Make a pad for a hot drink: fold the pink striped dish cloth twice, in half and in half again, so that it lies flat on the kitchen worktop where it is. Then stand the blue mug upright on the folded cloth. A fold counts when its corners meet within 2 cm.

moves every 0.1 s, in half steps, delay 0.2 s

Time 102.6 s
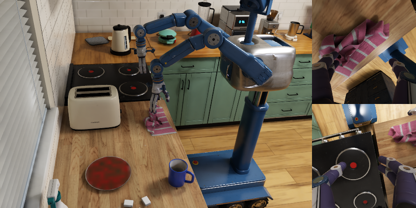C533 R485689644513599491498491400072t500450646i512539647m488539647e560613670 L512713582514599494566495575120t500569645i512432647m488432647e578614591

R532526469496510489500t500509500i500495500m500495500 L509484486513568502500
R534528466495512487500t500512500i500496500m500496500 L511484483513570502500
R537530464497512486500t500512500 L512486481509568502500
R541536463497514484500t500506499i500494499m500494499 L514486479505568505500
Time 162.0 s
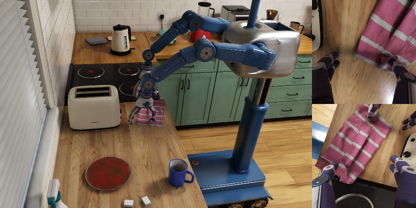C533 R490711604497594467418479446124t500429646i512570647m488570647e559610651 L486725561489599496593511535119t500569645i512432647m488433647e566622572

hold
L538520505
hold
L540522506
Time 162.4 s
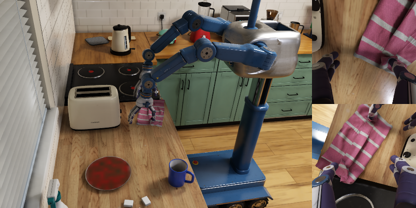C533 R490711604497594467418479446124t500429646i512570647m488570647e559610651 L486724560489599496593512535119t500569645i512432647m488433647e566622572

L540526506
L540532504
L540532504
L540532504
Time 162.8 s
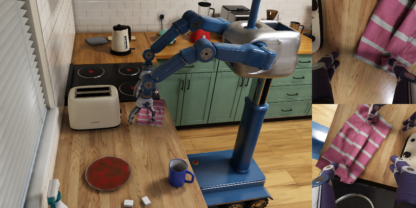C533 R490711604497594467418479446124t500429646i512570647m488570647e559610651 L486726561489599496593512535119t500569645i512432647m488433647e565623572

L540518504
hold
L531516504
hold
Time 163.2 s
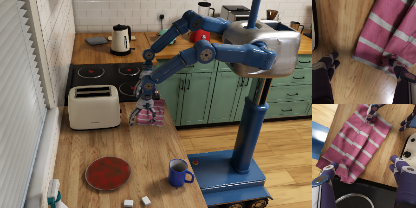C533 R490711604497594467418479446124t500429646i512570647m488570647e559610651 L487727561491600496593510535119t500569645i512432647m488433647e565624572

hold
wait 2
L535516499t500499501
L537514492
L541514483501500496500
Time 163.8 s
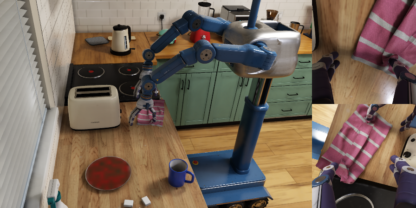C533 R490711604497594467418479446124t500429646i512570647m488570647e559610651 L487727561490599496593510535120t500570645i512432647m488433647e565624572

L544512477502500498500
L543512473500500500500
L541510473
L538510474
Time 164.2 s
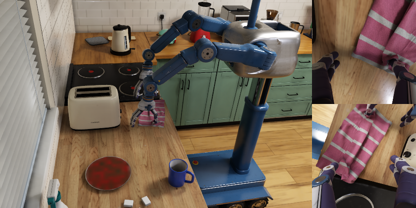C533 R490711604497594467418479446124t500429646i512570647m488570647e559610651 L489727557490599497593511535120t500570646i512432647m488433647e566621569

L528508476498502500500t500498500
L519508484
L513506491
hold
